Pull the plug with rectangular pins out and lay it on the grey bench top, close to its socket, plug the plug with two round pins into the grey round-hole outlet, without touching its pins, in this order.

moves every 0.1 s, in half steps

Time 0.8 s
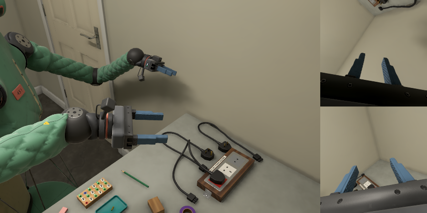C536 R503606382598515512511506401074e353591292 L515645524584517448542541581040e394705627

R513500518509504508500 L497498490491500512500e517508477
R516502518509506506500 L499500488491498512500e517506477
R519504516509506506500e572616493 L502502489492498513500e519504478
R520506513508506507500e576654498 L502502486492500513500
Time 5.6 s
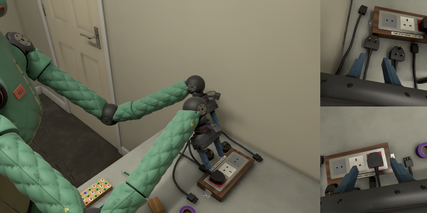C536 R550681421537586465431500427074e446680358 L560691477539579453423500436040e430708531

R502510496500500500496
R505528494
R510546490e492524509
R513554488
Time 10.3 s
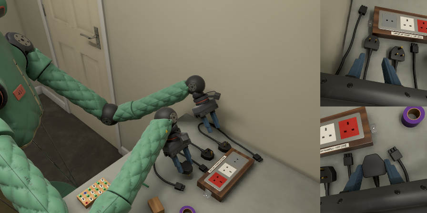C536 R524699428536587465431500428049e438675343 L560691477539579453423500436040e430708531

R498524501
R498510501
R497500502499500498519
R497498502
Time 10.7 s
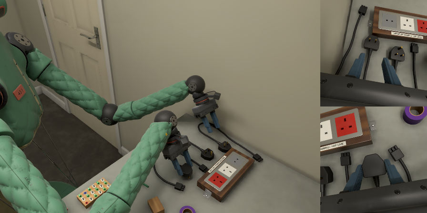C536 R524702428536586465431500428049e438676343 L560691477539579453423500436040e430708531

R498498501
hold
hold
hold
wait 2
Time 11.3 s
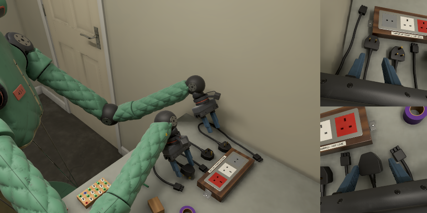C536 R524702428536586465431500428068e438676343 L560691477539579453423500436040e430708531

R498484501 L503514500500498500489
R498468501 L509534498
R497446502e516474501 L515550494
R497428502e524442492 L517556490500498500500
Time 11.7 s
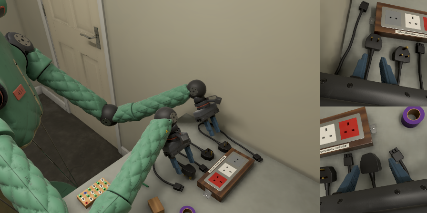C536 R524696428536586465431500428068e439673343 L562698476540579453424500435029e429709531

R498412501e530412487 L515550486
R498406501e530396483 L512534486
R497420502e523410487 L508518491
R497442500e514434492 L504508495
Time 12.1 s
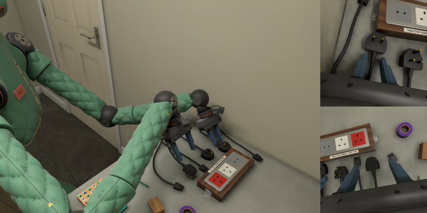C536 R524678428537586465431500428068e445653339 L565707473540579453424500435029e429709529

R498468501 L502502499
hold
hold
R498496501 L498496501500500500471
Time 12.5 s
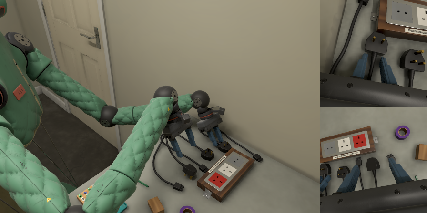C536 R524675428536586465431500428068e445648339 L566708473540579454424500435029e429709529

hold
hold
hold
hold
hold
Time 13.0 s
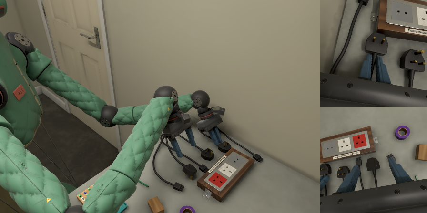C536 R524675428536586465431500428068e445648339 L566708473540579454424500435011e429709529

R495488504505500496503 L497484502
R491478504510498493500 L496470501498500501500
R486464505514498489500 L494444499495498504500
R484452509520498487500 L492422499492498506500
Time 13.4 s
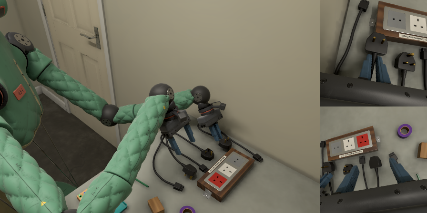C536 R523669429542587473432511428071e443647336 L565700472539579452425497434011e431707529

R483446510525496483500 L490404497487498510500e536456511
R481444512527496482500 L490392497484496512500e540448513
R481442512526496481500 L489386498482496513500e538446501
R483440510526496481500 L486386495482496513500e540442513
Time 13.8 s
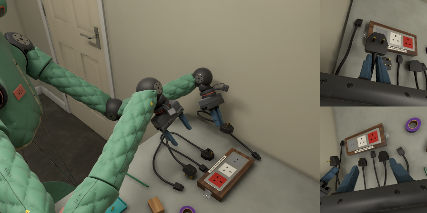C536 R519657431554584492437534430071e437646329 L563677471533576444428482433011e437698530

R483440510527496482500 L488388497484496515500e542440519
R483438510527496482500 L487386500482496513500e541438524
R480440510527496482500 L484390495481494514500e536442518
R480438510526496481500 L481396494479494516500e531444521
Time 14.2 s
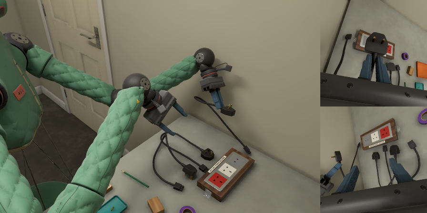C536 R516645433565575510445556438071e430645322 L560654470528571435433466434011e445687535

R480440510526496481500 L471412492478494517500e522462509
R480440510526496481500 L464426492474494519500e511480504
R481438512527494482500 L458438487471494522500e505492504
R482436509527496482500 L456442488473494523500e503496510
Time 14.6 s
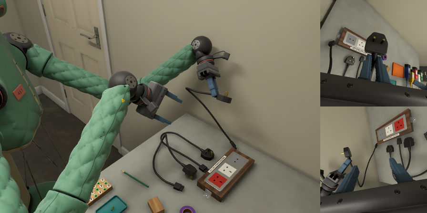C536 R512632435574562525456574449071e422643316 L553639467521561424444444439011e447683538

R480438510526496481500 L453446488473492523500e499504508
R480436510526496481500 L453444488470492523500e494512489
R480436510527496482500 L453444488470492523500e491514482
R479436509528496481500 L455444487470494523500e493512498
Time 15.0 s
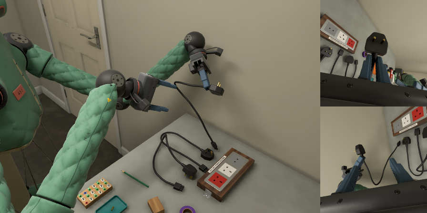C536 R508618436581545538468588464071e416642311 L543627464517547413459423451011e445686537

R479436509526496481500 L456442488471494522500e492512493
R480436510526496481500 L454444489471492525500e489516476
R486440511526496481500 L454444489471492525500e490516490
R494448515526494481500 L456444488470492523500e489518496
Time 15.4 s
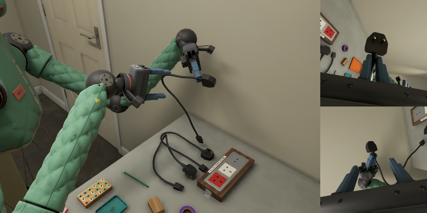C536 R505606438584525547482597482071e411642308 L534615461515530406477409467011e443690536

R514462525524494482500 L456442491471494522500
R534472532524496482500 L454442489471494522500e487518480
R547484535524498485500 L460446490471492522500e489518498
R548488537522498486500 L462450493473494521500e487518490
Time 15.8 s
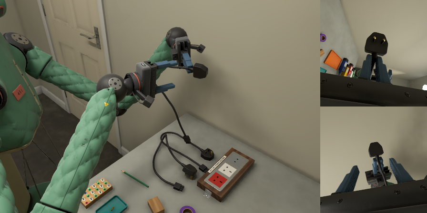C536 R513601444585506553494600499071e416651314 L525604459517512402494401487011e440694534

R537492529516498488500 L468462494479496516500e490512487
R520494517508498491500 L476474495487498510500e496506498
R507494510504500495500 L486482498e500502503
hold
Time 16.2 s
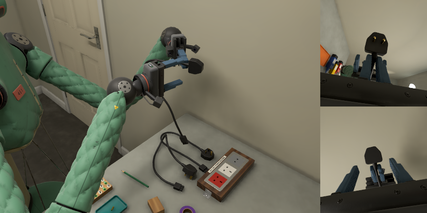C536 R517600447584498554499600505071e421659319 L521600458518506402501400494011e439697533

hold
hold
hold
L497496502
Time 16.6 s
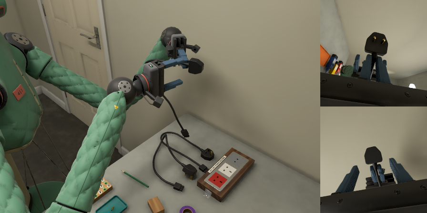C536 R518600448585498553499600505071e421659320 L522600458518506402501400494011e439696533

hold
R497496502
hold
hold
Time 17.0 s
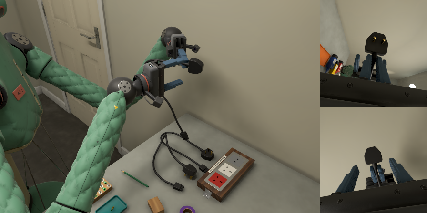C536 R518600448585498553499600505071e421659320 L521600458518506402501400494011e439696533

hold
hold
hold
hold
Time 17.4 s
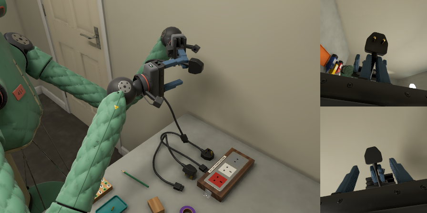C536 R518600447585498553499600505071e421659319 L521600458518506402501400494011e439696533

hold
hold
hold
hold
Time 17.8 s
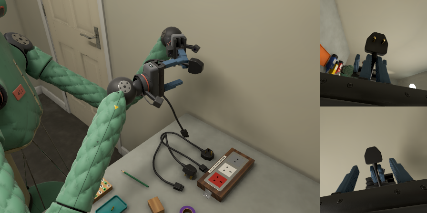C536 R518600448585498553499600505071e421659319 L521600458518506402501400494011e439696533

hold
hold
hold
hold
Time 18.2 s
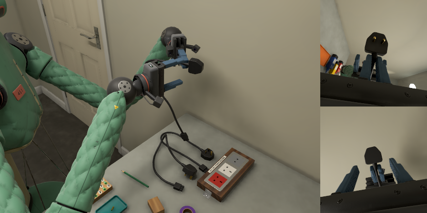C536 R518600448585498553499600505071e421659319 L521600458518506402501400494011e439696533

hold
hold
hold
hold
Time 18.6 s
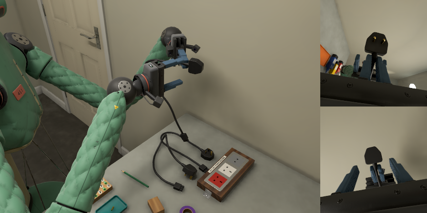C536 R518600447585498553499600505071e421659319 L521600458518506402501400494011e439696533

hold
hold
hold
hold
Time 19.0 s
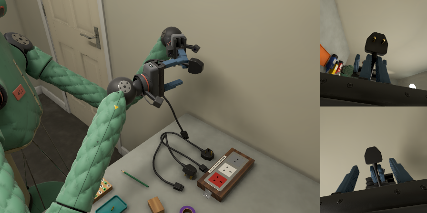C536 R518600448585498553499600505071e421659319 L521600458518506402501400494011e439696533

hold
hold
hold
hold
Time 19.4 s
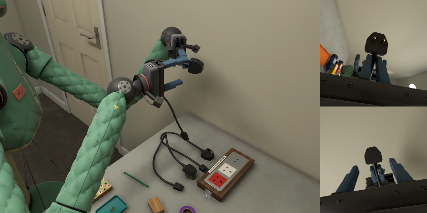C536 R518600447585498553499600505071e421659319 L521600458518506402501400494011e439696533

hold
hold
R509496508502500499497
R519496516
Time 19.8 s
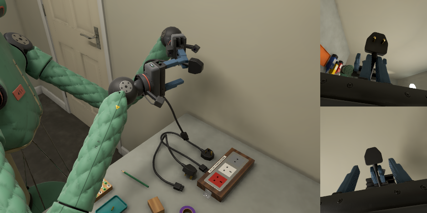C536 R519600448585497553499600506068e422660320 L521600458518506402501400494011e439696534

R533496523501498502500 L498498504498498501500
R539494525
R535494523
R527494519502500499500 L496494501
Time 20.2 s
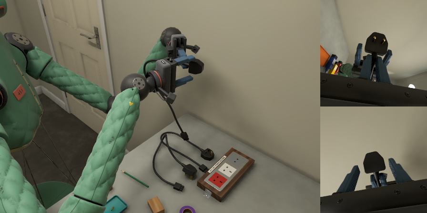C536 R527600453584498554498600506068e429661326 L522600458519505402501400495011e439697533

R515494514
R507496510
R502496506
hold
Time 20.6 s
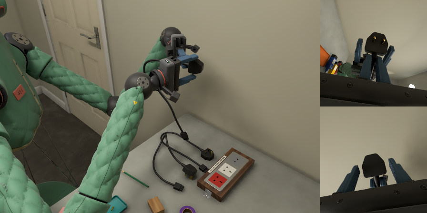C536 R530600454584497554499600507068e431662329 L521600458519505402501400495011e439697533

hold
R497496502500500500460
R497496502500500500460
R497496502499500498460
R497496502499500498460
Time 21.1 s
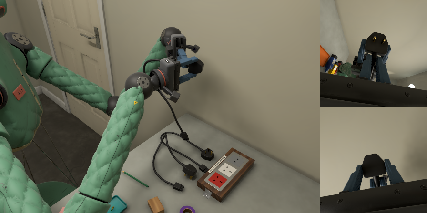C536 R530600455584497554499600507050e431662329 L521600458519505402501400495011e439697533

R497496502500500500490
R497496502500500500490
R497496502500500500490
hold
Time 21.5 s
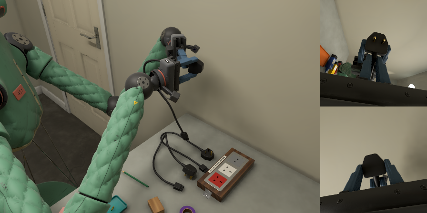C536 R530600454584497554499600507049e431662329 L521600458519505402501400495011e439697533

hold
hold
hold
L497496502500500500516
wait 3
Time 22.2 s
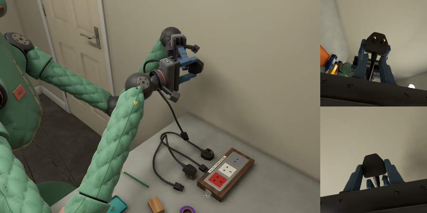C536 R530600455584497554499600507049e431662329 L521600458519505402501400495027e439697533

hold
hold
L496498505
L494496515
L491494532
